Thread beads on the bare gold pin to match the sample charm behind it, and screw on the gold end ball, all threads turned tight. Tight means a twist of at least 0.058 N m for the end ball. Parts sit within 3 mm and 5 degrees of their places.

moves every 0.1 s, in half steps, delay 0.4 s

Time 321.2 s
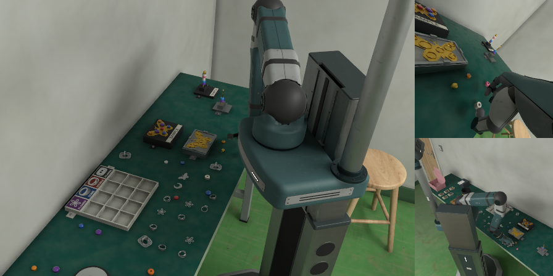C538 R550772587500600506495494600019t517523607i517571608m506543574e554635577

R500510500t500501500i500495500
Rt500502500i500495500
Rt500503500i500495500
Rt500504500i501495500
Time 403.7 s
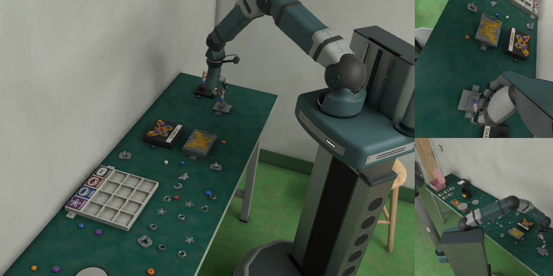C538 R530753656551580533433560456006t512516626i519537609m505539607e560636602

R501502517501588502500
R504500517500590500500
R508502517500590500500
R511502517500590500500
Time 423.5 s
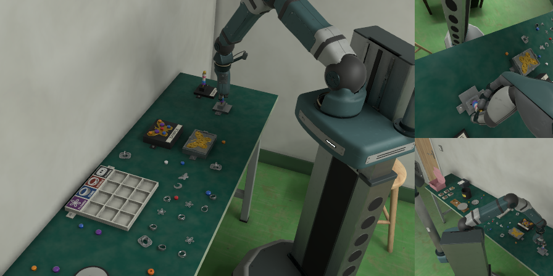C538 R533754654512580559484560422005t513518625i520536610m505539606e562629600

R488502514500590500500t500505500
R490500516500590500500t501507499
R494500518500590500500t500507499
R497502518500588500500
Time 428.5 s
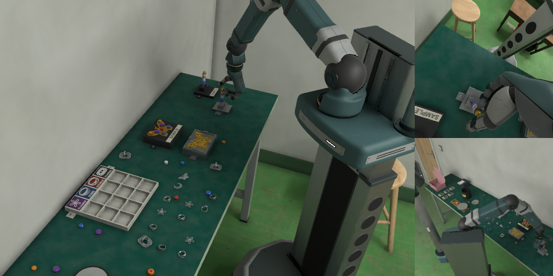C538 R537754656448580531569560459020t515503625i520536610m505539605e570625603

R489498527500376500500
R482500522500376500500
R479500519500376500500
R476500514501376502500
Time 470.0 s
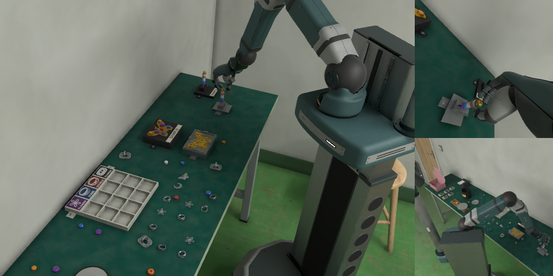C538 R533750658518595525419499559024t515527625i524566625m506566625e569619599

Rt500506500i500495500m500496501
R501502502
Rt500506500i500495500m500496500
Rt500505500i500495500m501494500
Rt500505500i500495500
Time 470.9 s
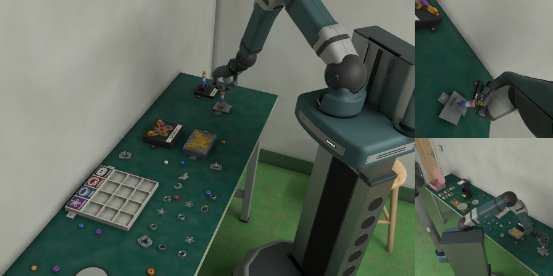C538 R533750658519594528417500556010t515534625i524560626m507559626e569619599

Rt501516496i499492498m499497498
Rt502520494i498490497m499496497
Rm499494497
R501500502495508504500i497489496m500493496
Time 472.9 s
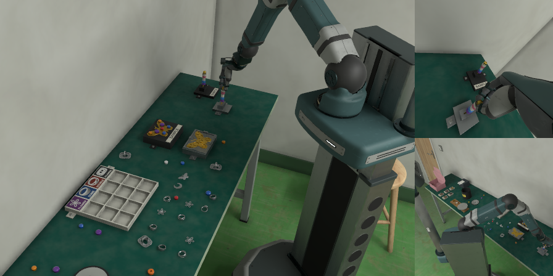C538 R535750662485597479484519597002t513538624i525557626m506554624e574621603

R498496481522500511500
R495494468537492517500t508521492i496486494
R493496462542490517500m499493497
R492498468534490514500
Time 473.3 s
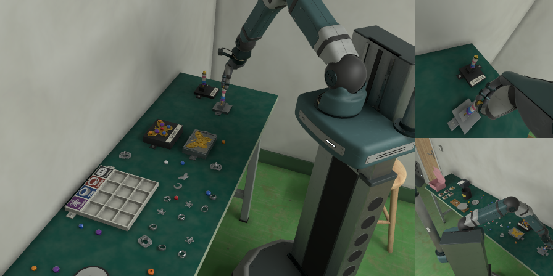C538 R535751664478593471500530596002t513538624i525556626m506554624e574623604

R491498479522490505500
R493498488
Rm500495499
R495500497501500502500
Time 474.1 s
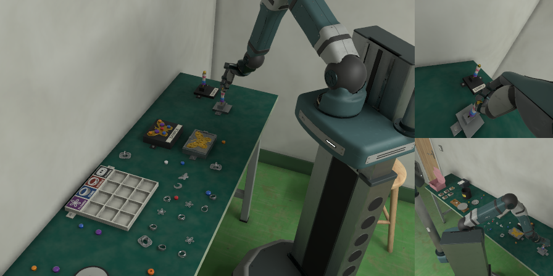C538 R534749658469595497489500599002t514538624i525557626m506553624e573619602

Rt500499500i500501500m500501500
R496500498t500497500i500503500m500503500
Rt500495499i500505499m500506500
Rt501490499i500509498m500514501
Rt501492500i498509499m500513502
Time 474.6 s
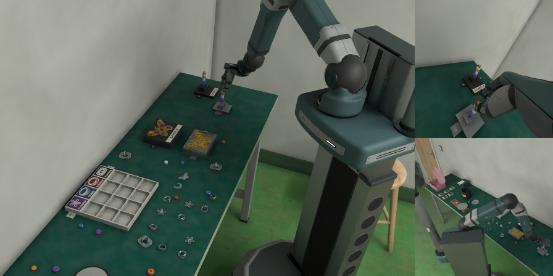C538 R534749658469595497489500599003t514537625i525558627m506553623e573619602

Ri499505500m501507502
Ri499500501
Rt501500500i500498500
Rt500501500
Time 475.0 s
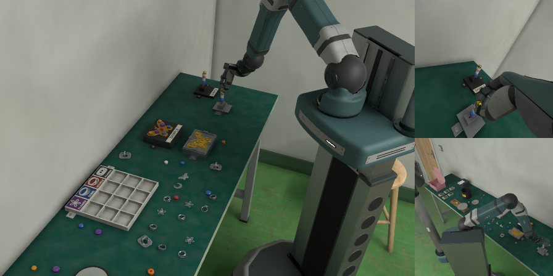C538 R534750658469595497489500599019t515530624i525565625m506563624e573620601

hold
R500500500500498497500
R497500500501486489500
R496500501506470475500
R493498501513446459500
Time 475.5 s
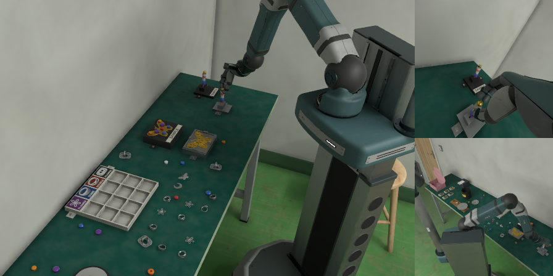C538 R534750658469595497489500599024t515527624i524566625m507567626e573620601

R489498499521426450500
R489498496530416448500
R492500493535418451500
R494500492534434462500
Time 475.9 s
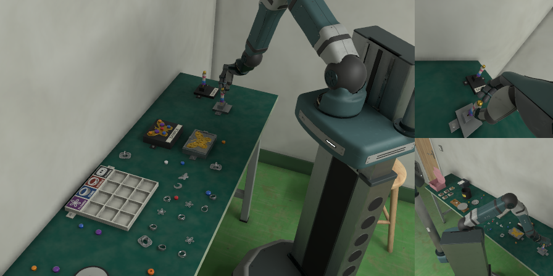C538 R534750658486599496469499595024t515528624i524566625m507567626e572619601

R495500494527454476500
R497502497516476487500
R500502497
hold
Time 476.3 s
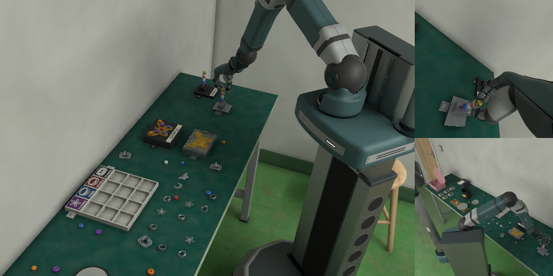C538 R533750658516597520423499564024t515528624i524566625m507567626e570619599

R500498500500500500500
hold
Rt500505500i500495500m500494500
hold
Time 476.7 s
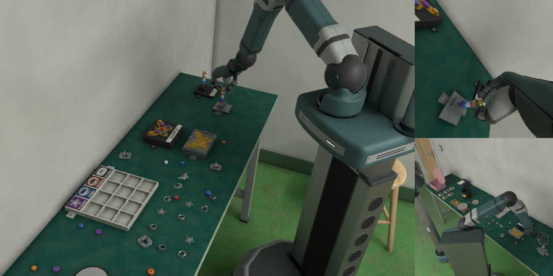C538 R533750658518594528417500556024t515528624i524566625m507567626e569619599

Ri500495500m500494500
Rt500504500i500495500m500494500
Rt500504500i500495500m500494500
Rt500504500i500495500m500494500
Rt500499500i500494500m500499499
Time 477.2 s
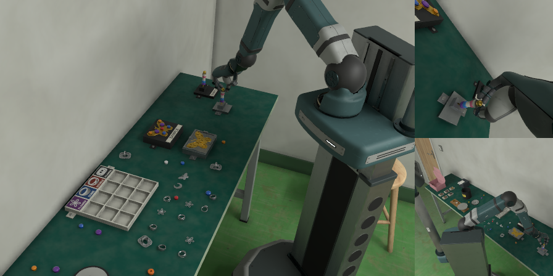C538 R533750658518594528417500556014t515532624i524561625m507561626e569619599

Rt501508498i499497499m499496498
Rt502516494i498495497m499493496
Rt502520493i498494497m499492496
Rt501514495i498494497m500494497
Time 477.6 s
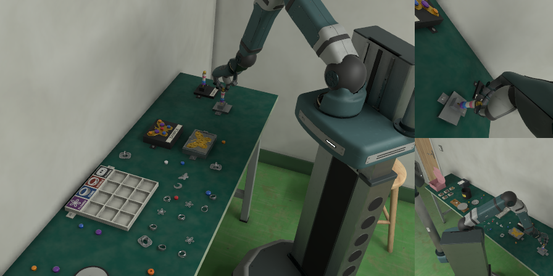C538 R533749658518594528417500556008t515533625i525557626m507556626e569619599

Rt501514496i498492498m500492497
Rt501514495i498492497
hold
Rt501515495m499492496
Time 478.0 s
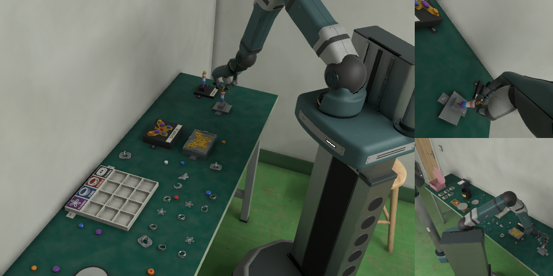C538 R533750658518594528417500556005t516536624i524557625m506555625e569619599

Rt501516494
hold
Rt501517494
Ri498492497
Rm499492496
Rt501518494i498491497m499491496
R501500502494508502500
R503498503488518507500t501518493m500491495
R503498503483528514500
R504500505481534518500t501519493i498490496m500490495
R504500505481538521500
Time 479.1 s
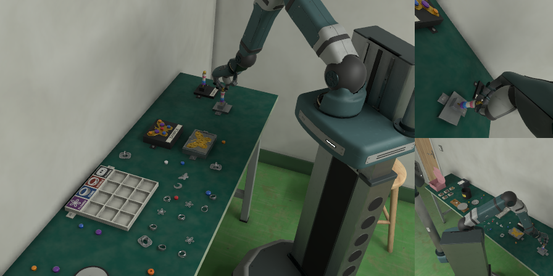C538 R533750658518594528417500556004t515536624i524557625m505555625e569619599

R504500505481540521500
R504498502482540522500
R505500503483542524500
R506500508482542522500
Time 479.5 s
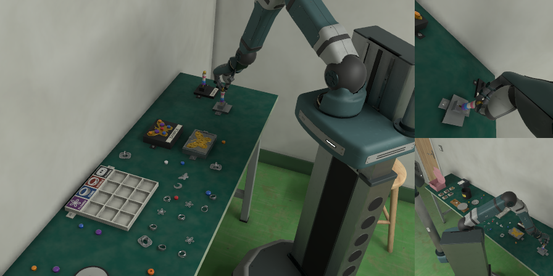C538 R533750658512598513430500571004t515537624i524556625m506555625e570619600

R507500512478542518500t502516494i498492497m500492496
R508502517473540514500t502513495i498494497m500494497
R509504521469542509500t503513495m500493497
R510504525467542506500i498493497m499494498
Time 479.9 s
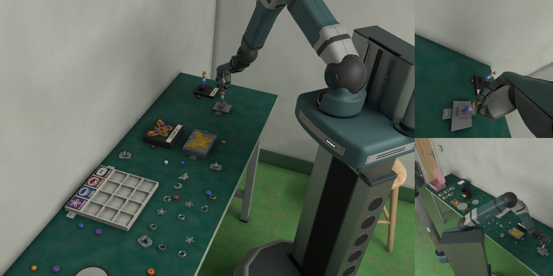C538 R533750658497600498454500589004t514537624i524556625m506555625e572619601

R510506525468538502500m499495498
R508506519473532501500
R504506512483522501500t505514495i499492497m500495498
R503502497502510506500t505516495i498491497m500494498
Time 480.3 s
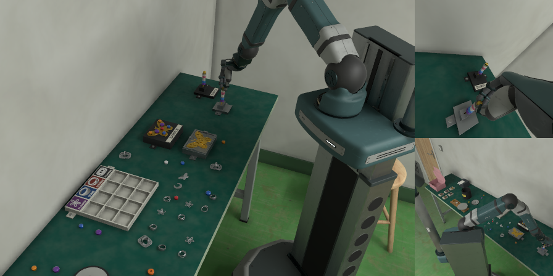C538 R535750661486597481481516597004t513536624i524557625m507554624e574621603

R499498483522498511500t506518494i498490497
R495496468537492517500t506519493i497490496m499493497
R491496463542490517500i497489496
R493498469534490514500i497488495
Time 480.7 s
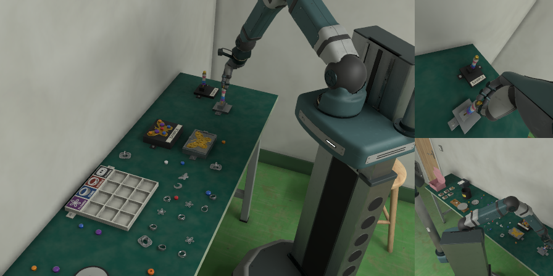C538 R535750665479593470500531595003t512537623i524557625m506553624e574623604

R494498479522490505500
R494498489511492501500
hold
Rt504512496i498490497m501498500
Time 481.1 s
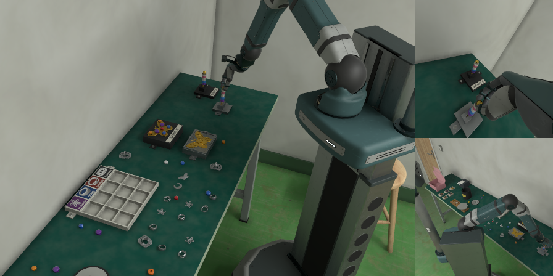C538 R534750660470595491493507599002t513538623i524558626m505552624e574620602

Ri498490496
hold
hold
hold
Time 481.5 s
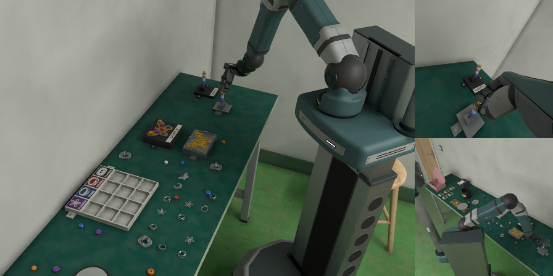C538 R534750658470595497489500599002t513537624i524558626m505552623e573619602

R496500498
hold
hold
hold
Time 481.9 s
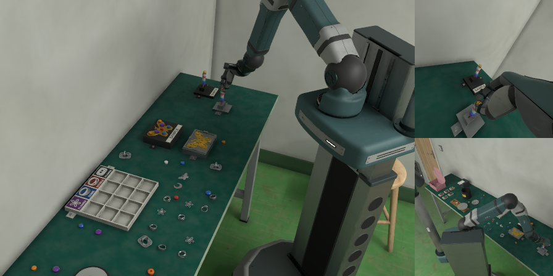C538 R534749658470595496489500599003t514537624i525558626m506552624e573619601

Rt502507498i498495498m500499500
Rt500501500i500500501m500499500
Rt500498500i500502500m500502500
Rt500496500i500504500m500505500
Rt500491500i501510500m500512500
R500500500t501491500i499508499m500513501
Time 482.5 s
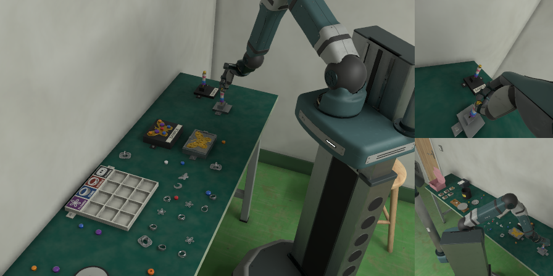C538 R534749658469595496489500599004t514536624i525559626m506552624e573619601

Rt501495500i499504499m500509501
Ri499500499m500504501
Ri500499500
hold
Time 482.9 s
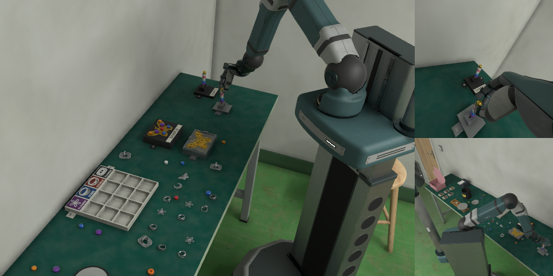C538 R533750658469595496489500599021t514528624i525567626m506562624e573620601

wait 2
R500500500501494494500
R497500500502480483500
R493500501509458467500
R490498500516434453500
R490498498527420447500
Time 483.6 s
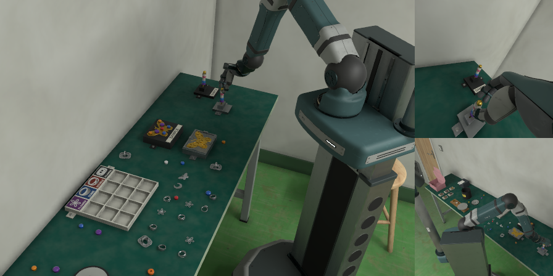C538 R533750658470595496489500599024t515527624i524567625m506566625e573619601

R491498495535414448500
R494500492535424457500
R495500494530444468500
R496502495521466481500
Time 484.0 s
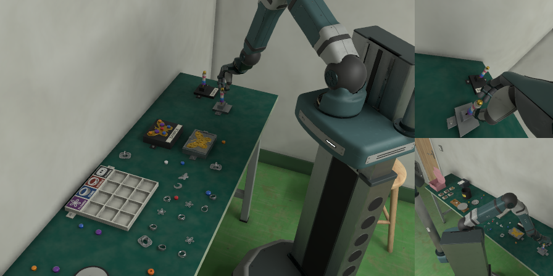C538 R533750658496600498455499589024t515527624i524567625m506566625e571619600

R497502497509484492500
hold
hold
hold
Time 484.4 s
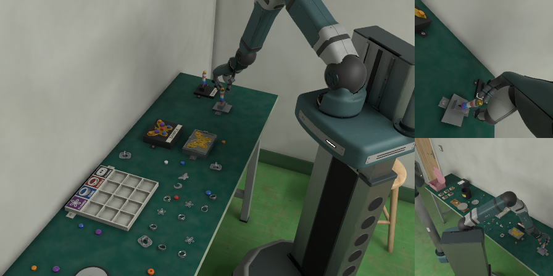C538 R533749658518595525419500558024t515527624i524567625m506566625e569619599

hold
hold
R503500500500500500500
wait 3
R500498500t500504500i500495500m500496500
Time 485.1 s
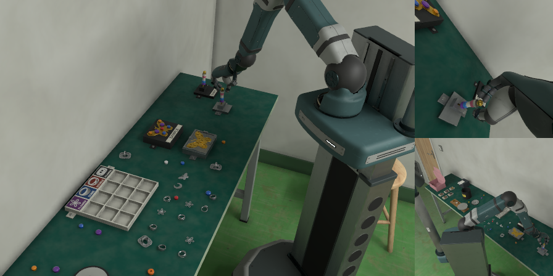C538 R533750658519594528417500555024t515527624i524567625m506566625e569619599

hold
Rt500504500i500495500m500496500
Rt500504500i500495500m500496500
Ri500495500m500496500
Rt500503500i500495500m500496500
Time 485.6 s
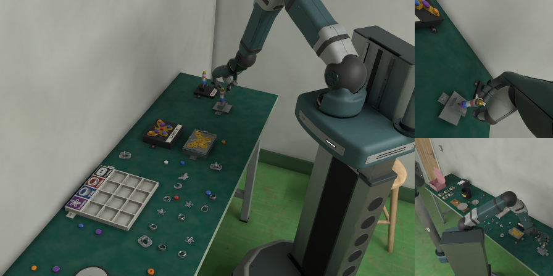C538 R533750658519594528417500556020t515529624i524564625m506564625e569619599

Rt500504500i500494500m500496500
Rt500499500i499500500m500496500
Rm500495500
Rt500505499i499496499m500499500
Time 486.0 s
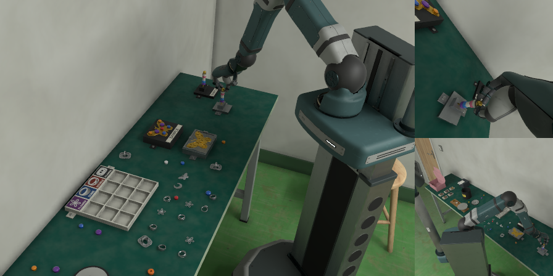C538 R533750658519594528417500556011t515533624i524558626m506560625e569619599

Rt501514496i499491498m500497498
Rt501515496
R498500501495508504500t502515495i498491497m500495497
R500500503489518509500t502515495
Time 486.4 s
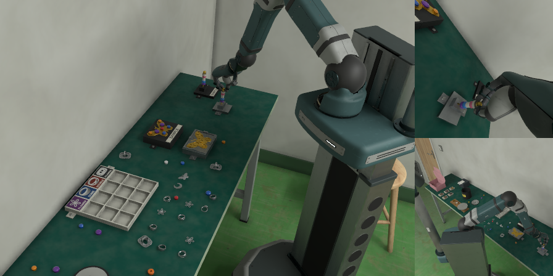C538 R533749658519594528417500556010t515531625i524557626m506555626e569619599

R504500505483528514500m499494497
R505500503480534516500i498491496
R504500505479538519500
R503500503482540522500
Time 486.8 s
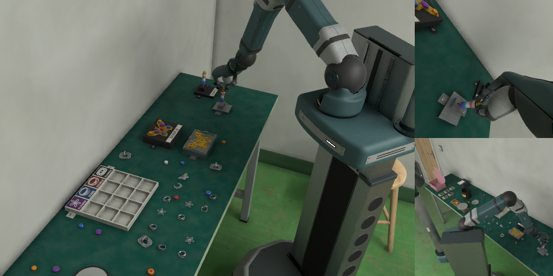C538 R533749658518595525419500558006t515535624i524556626m507556625e569619599

R504500502483540524500
R505500503483540524500
R506500508481542521500
R508500514478542518500
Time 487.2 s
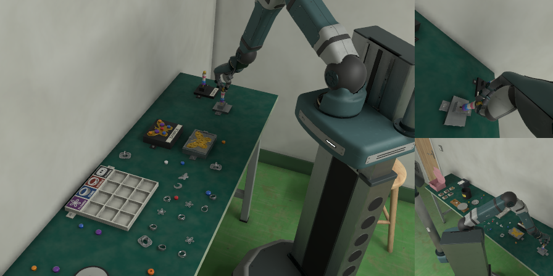C538 R533750658509599508435500576005t514535624i525555625m506555624e571619600

R509500518474542513500
R510502522470542511500t506513496i497492497m500495498
R510504525467542506500t506515495i497491496
R510506525467538504500t507513496i497492497
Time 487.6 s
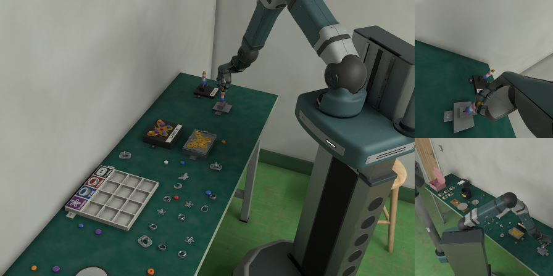C538 R534750659494600494460503592004t513536623i525554625m506555624e572619601

R508506519473530501500t507515495i497491497m500494498
R506504511483522501500t508517494i497490496m500493497
R502500496502510506500t507515495i498491496m500494498
R499498483522500511500t508517494i498490496m500493497
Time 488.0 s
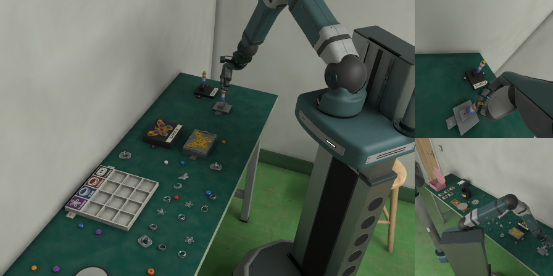C538 R535750663483596477488522597004t512536623i524554625m506556624e574622604

R496496470537492517500t508519493i497489495m499492497
R493496462542490517500
R492496468533490512500t508519493i496488495
R494498479521490506500
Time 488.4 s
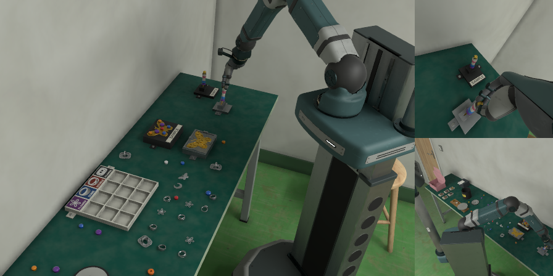C538 R535750664477594473499527596004t513536624i524554625m506556624e574622604

R494498489510494502500
hold
hold
hold
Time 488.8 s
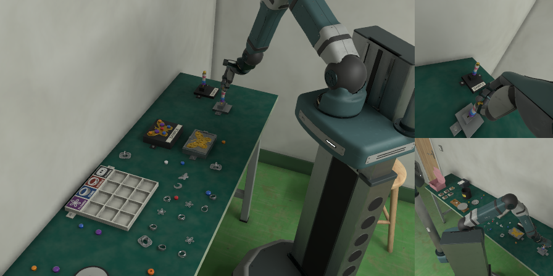C538 R534750659469595495491503600004t513536624i523555626m505555624e573619602

R499500498t506514495i498489495m500495498
Rt502505499i499496499m500498500
Rt500499500i500501500m500501500
Rt500497500i500503500m500503500
